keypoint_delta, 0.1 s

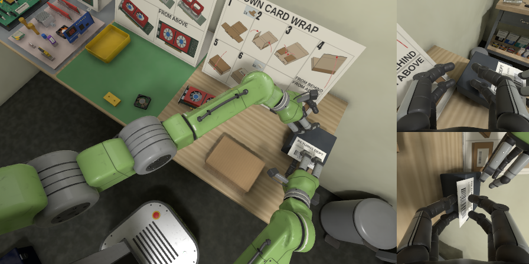R 333 637 143, 48 50 72, 28 -87 41, 20, tips 19 -18 147, 18 18 147, -18 18 147, -18 -18 146. L 363 615 274, 82 57 -10, -12 -1 -99, 30, tips 18 23 147, 18 -23 147, -18 -23 146, -18 23 146. Base. Camera 717, 2 94 35, 100 -2 0

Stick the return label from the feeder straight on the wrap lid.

R501501501503491504497509495t500505500i500494500m500496500r500505500 L500512499499503506498502497t500500500i500500499m500500500r500499501 B500500500
